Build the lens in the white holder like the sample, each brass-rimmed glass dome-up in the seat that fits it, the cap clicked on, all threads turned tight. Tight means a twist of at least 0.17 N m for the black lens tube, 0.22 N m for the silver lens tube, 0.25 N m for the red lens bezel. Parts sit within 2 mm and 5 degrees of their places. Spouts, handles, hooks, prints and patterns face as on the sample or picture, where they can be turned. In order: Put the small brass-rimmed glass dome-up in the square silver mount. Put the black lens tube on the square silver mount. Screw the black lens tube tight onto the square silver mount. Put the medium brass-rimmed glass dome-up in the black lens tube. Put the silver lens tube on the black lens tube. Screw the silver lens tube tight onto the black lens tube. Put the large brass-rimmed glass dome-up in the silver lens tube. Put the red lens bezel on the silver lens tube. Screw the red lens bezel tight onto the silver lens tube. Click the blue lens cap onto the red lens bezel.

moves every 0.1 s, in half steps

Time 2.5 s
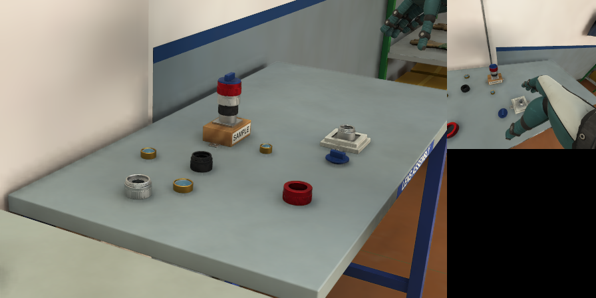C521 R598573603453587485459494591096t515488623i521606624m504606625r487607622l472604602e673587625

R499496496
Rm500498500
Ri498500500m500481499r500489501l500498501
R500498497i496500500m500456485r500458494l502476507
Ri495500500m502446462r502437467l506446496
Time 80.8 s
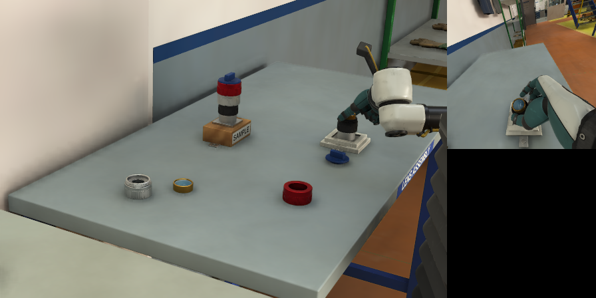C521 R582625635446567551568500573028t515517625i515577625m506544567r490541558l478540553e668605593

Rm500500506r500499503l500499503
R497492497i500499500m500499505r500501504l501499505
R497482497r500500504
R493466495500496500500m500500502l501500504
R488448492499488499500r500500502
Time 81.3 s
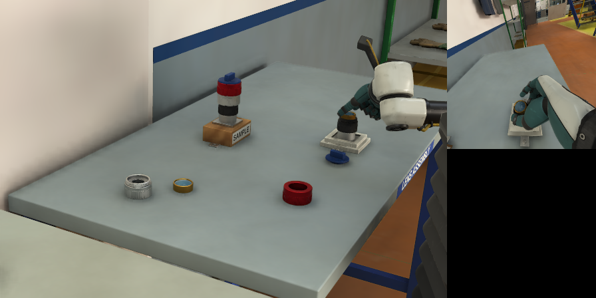C521 R581621634445567549567500575028t515517625i515576625m506544574r490541564l479539559e667604595

R470440481495476494500m500500501l500500501
R445450463492462488500r500499501
R438464459493462490500
R452478468497474494500r500499501
R473488482499488499500
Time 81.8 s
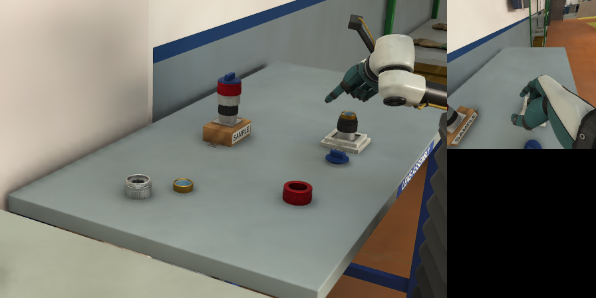C521 R570612627439573531546500589027t515517625i515576625m506543574r490540566l479539560e662604598

R489494491499496499500
R496498496
hold
hold
hold
Rt500497500i500504501m500500504
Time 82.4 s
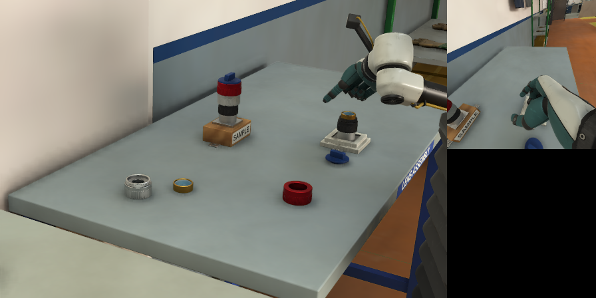C521 R569612626439574530545500589028t515517625i515576625m506543574r490540566l479539560e660605597

Rt500488501i503514501m499505522
Rt500478500i505523500m498529544
Rt500476498i506522498m499554543
Rt500483497i506513498m500554524
Ri504506498m502531504
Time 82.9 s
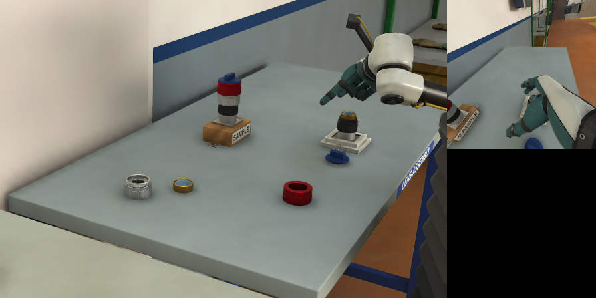C521 R569612626439574530545500589096t515490623i523604625m505598626r490540566l479539560e660605597

Rm502514499
Ri500502500m501506500
hold
R496498496500498500500t500516502i500485502m500487501
R488498489500496500500t500518502i500484501m500488500
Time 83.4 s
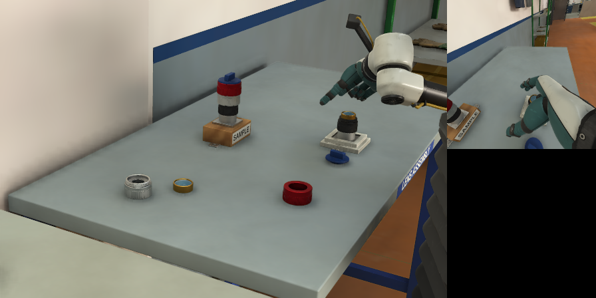C521 R569612626439574530544500590085t515497624i524596626m506599626r490540566l479539560e660605597

R470500479500490497500t500515501i500487500m500489500
R444504462499478493500t500505500i500497500m500495500
R419506446496462487500t500502500i500497500m500495500
R399508435495446483500m500495500
R389508431495436480500t500503500i500499500m500499500
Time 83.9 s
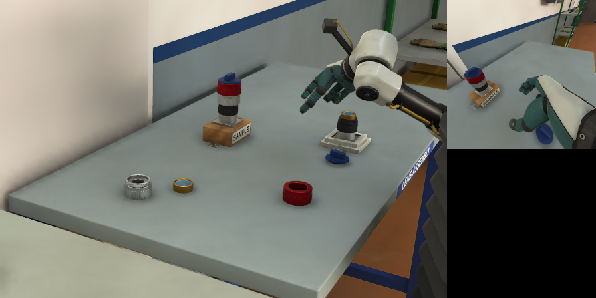C521 R551614613441580509514500599066t515506625i524587625m506589625r490540566l479539560e646616580

R386508428498428477500t500511499i500497500m500497499r500501498l500500499
R390508429503422476500t500502500i500498500m500498500r500501500l500501500
R393508432505420476500t500496500i501500500r500500501l500500501
R396508432508420476500i500501500l500500501
R396508432512420478500
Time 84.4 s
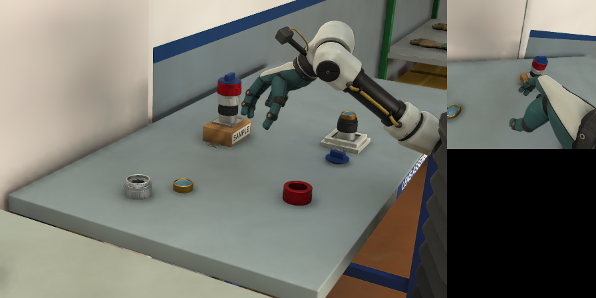C521 R524617595465591479448500586064t515507624i524586625m506587625r490540566l479539560e622618570

R397506431515418481500t500499500
R402506433516420482500
R399508430519420485500
R397510428522422488500
R395510425525422491500
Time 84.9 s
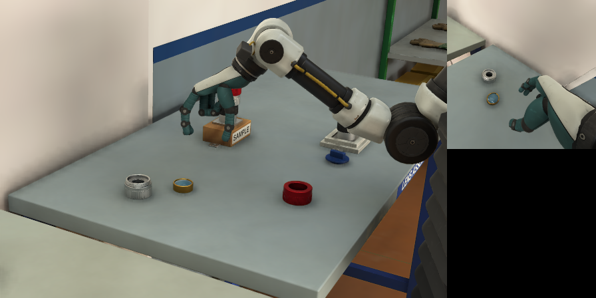C521 R500619578492598480407500537065t515507624i524586625m506587625r490540566l478539560e595609561

R395510422523424496500
R398512423521430500500
R406516429520442501500
R418520436515454502500
R439524453511468503500
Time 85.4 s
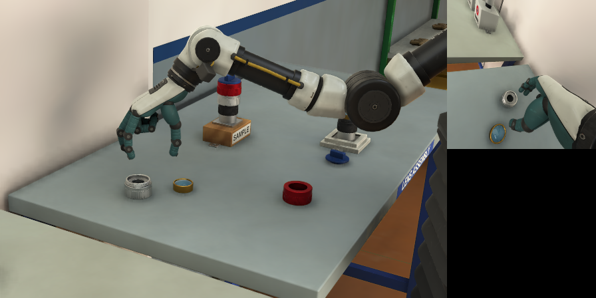C521 R473624559501600497402500478065t515507624i524587625m506587625r490540566l478539560e574592553

R459524470506480503500
R480516483504488502500
R492508491
hold
hold
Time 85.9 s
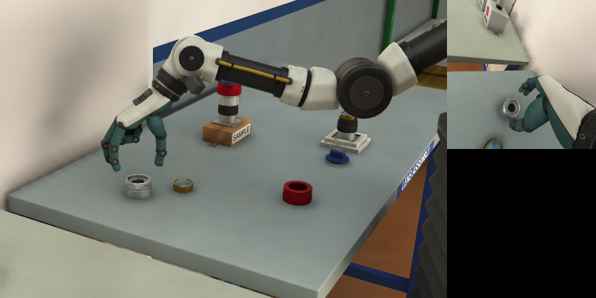C521 R469627556500600500404500470065t515507624i524586625m506587625r490540566l478539560e569585551

R503498500
hold
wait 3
R506496500
hold
R504496499
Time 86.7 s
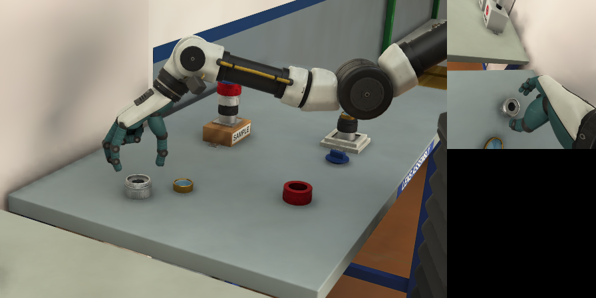C521 R469628556500600500404500471065t515507624i524586625m506587625r490540566l478539560e569586551

hold
hold
R502508496
R502520493
R502536493
R502542496
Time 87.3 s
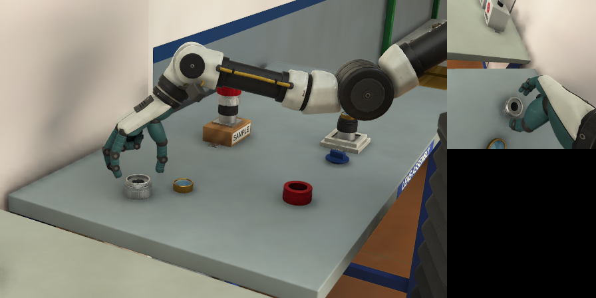C521 R469632555500600500404500471065t515507624i524587625m506587625r490540566l478539560e570586551

R501538499
R503526500
R501512499
R503506497t500506500i500494500m500494500
Rt500512500i500488500m500488500
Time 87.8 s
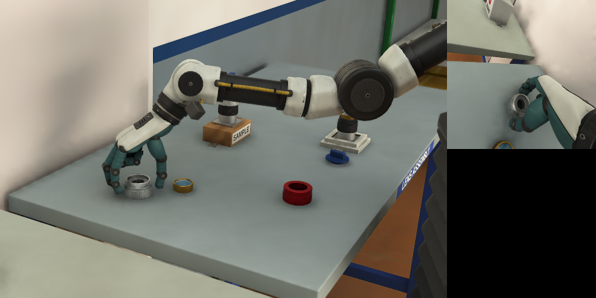C521 R469639556500600500404500471062t515508624i524585625m506585626r490540566l478539560e570587552

Rt500512500i500488500m500488500
Rt500501500i500499500m500499500
Rt500506499i500498500m500498499r500500499l500500499
Rt501516498i499494499m500494498r500500497l501500497
R501494499t502522496i499489498m500489497
R501486499r500500497l501501497
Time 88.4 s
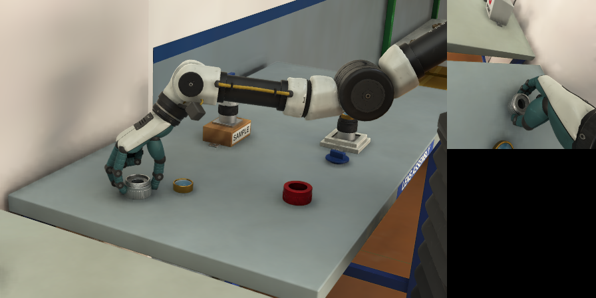C521 R469639555500600500404500471044t515517624i524577625m506577625r490540564l479539558e570587551

R501474499500498500500t501523495i499487498m500486497r500500497l501500497
R504456502500492500500m500487497r500500497l500500498
R507442507500484500500r500500497l500500498
R516442521500466500500t502523495r500500497l500500498
R524454535500448500500
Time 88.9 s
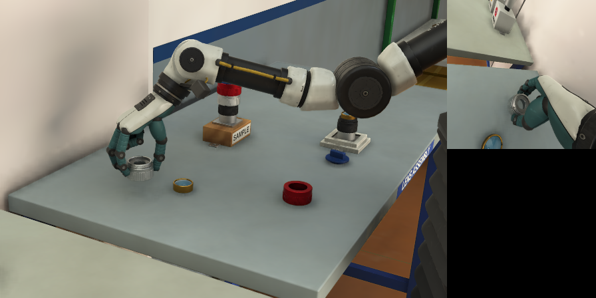C521 R470630557500600500407500463043t515517624i524576625m506576625r491540560l479540554e569586554

R529468547500442500500r499501498l500501498
R530478545499444501500
R525484537499458501500
R520488525500474500500r500501499l500501499
R512490511
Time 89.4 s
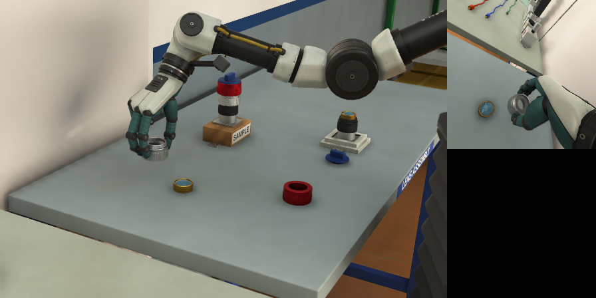C521 R476624568499600500433499426043t515517624i524576625m506576625r490541557l478541552e567581566

hold
R503496497499500499500r500501499
hold
hold
hold
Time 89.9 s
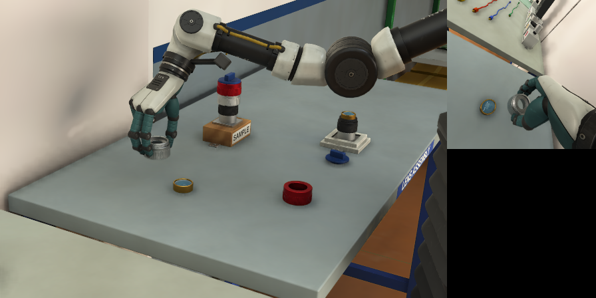C521 R477624568500600499434500425043t515517624i524576625m506576625r490542556l478541551e566580567

R501496499 B499502496
B496507485
B491514470
R506492495501500501500 B487521454
B483527442
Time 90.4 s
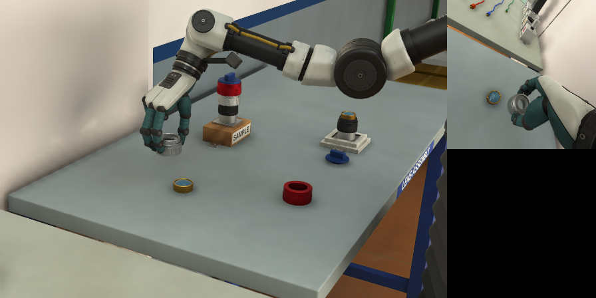C521 R484624576500600499428500430043t515517624i524576625m506576625r490542556l478541551e574581567

R506494495 B481531433
B480533429
B481533429
B482531433
B484527442
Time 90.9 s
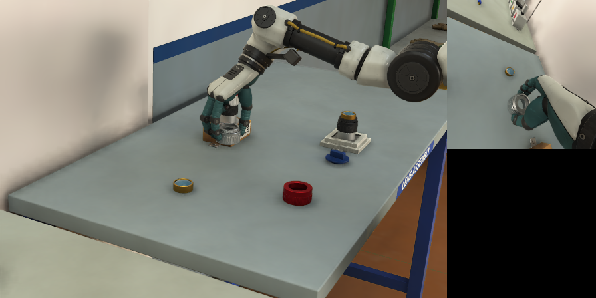C521 R514624593500600500413500451043t515517624i524576625m506576625r490542556l478541551e598580563

B487521454
B491514468
B495507483
hold
hold
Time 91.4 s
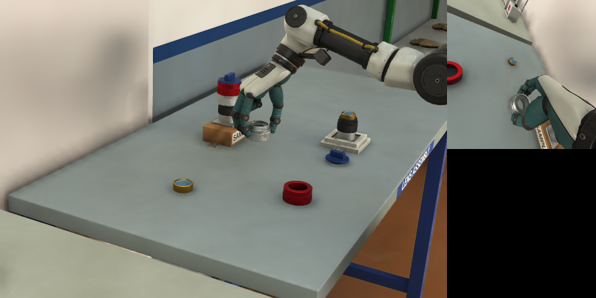C521 R527624599500600500408500460043t515517624i524576625m506576625r490542556l478541551e608580560

hold
R500494494
hold
hold
hold
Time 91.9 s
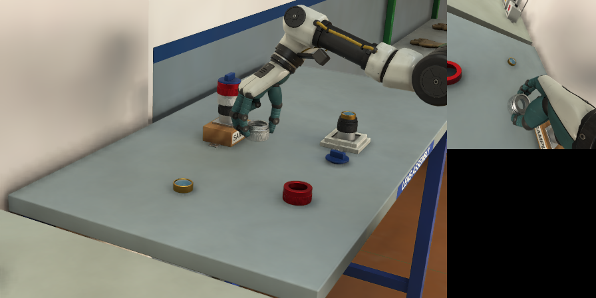C521 R527624599500600500408500460043t515517624i524576625m506576625r490542556l478541551e607580559

hold
hold
R512492505500498500500
R529488514500496500500
R556482533500492500500
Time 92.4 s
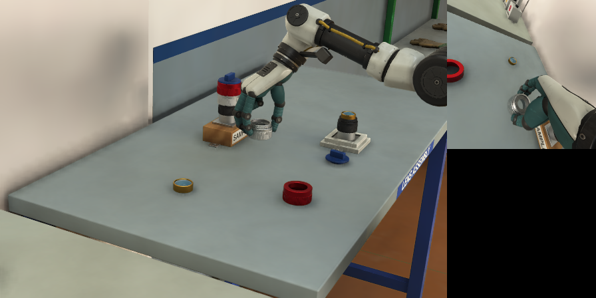C521 R529623600500600500409500459043t515517624i524576625m506576625r490542556l478541551e609581561

R580476549500486500500
R597468563500480500500
R607466568500474500500
R608464569500472500500t503523495r500501499
R608466569500472500500
